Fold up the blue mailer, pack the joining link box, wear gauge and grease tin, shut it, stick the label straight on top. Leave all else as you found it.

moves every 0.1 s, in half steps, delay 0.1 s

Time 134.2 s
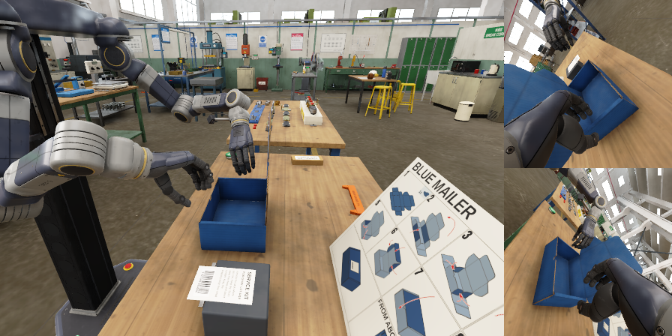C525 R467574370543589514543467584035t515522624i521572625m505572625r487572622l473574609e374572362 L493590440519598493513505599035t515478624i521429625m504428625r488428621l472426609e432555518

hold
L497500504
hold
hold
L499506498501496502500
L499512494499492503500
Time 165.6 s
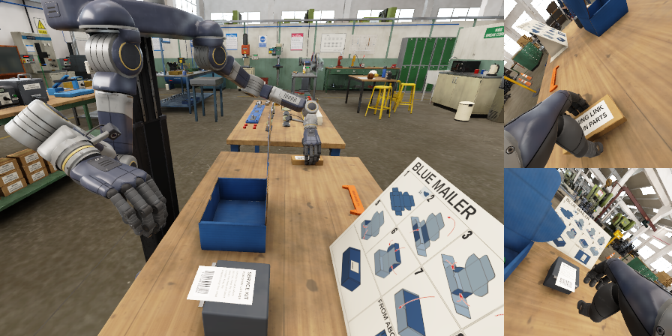C525 R454571340529595486590468470035t515522624i521572625m505572625r487572622l473574609e405578411 L565614520500600500507500600065t515494625i521415625m504415625r487412622l472418609e503539570

Lt500496500i500505500m500505500r500505500l500499500
Lt500496500i500505500m500501500r500505500
Lt500496500i501500500m500499500r500505500
Lt500496500i500499500r500505500
Lt500496500r500501500
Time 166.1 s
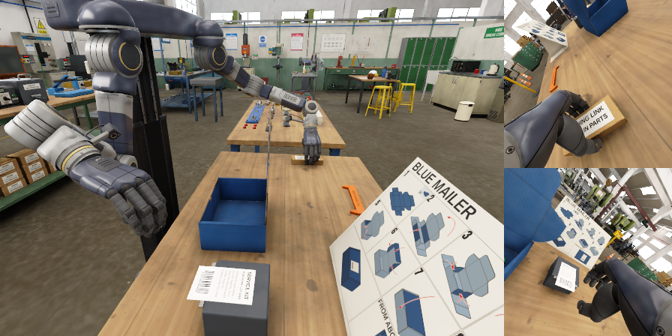C525 R454571340529595486590468470035t515522624i521572625m505572625r487572622l473574609e405578411 L565614519500600500507500600055t515488625i521419625m504418625r487420622l472418609e503539570

Lt500494500i500504500m500502500
Lt500486498i500509499m500505499r500502499
Lt501480497i500512499m500506499r500503499
hold
Lt501480496i500513498m500507499
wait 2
L497482499r501503500
L497466499
L497460499500498500500
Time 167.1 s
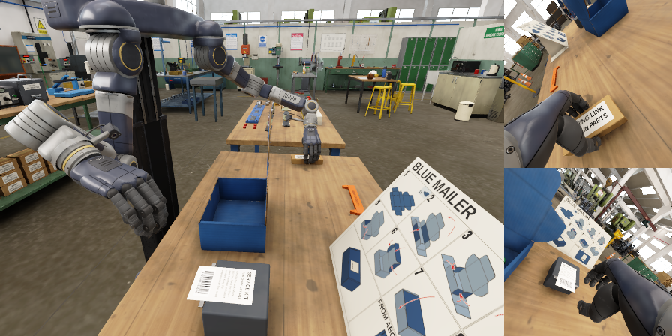C525 R454571340529595486590468470035t515522624i521572625m505572625r487572622l473574609e405578411 L565612520500600500507500600051t516486624i521420625m504420625r488420622l472418609e503539571

L491460496503494501500e500476516
L482462487509488504500
L471466480514480508500
L462472473516472512500
L457476471518470513500
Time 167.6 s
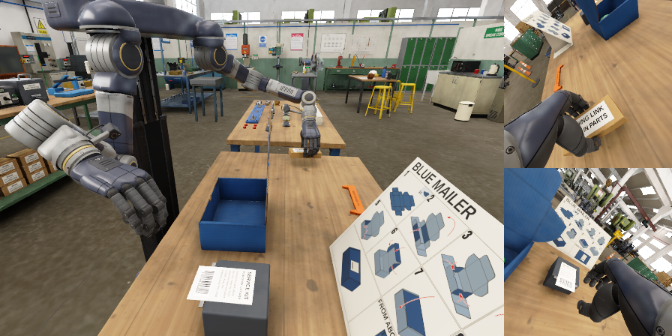C525 R454571340529595486590468470035t515522624i521572625m505572625r487572622l473574609e405578411 L560603516493599509493491599051t516486624i521420625m504420625r488420622l472418609e501531576

L455478468518468513500
L455480468517468511500e511458508
L452478467515466510500e514458504
L450476466515466510500e514460501
L448476463514466508500e517460498
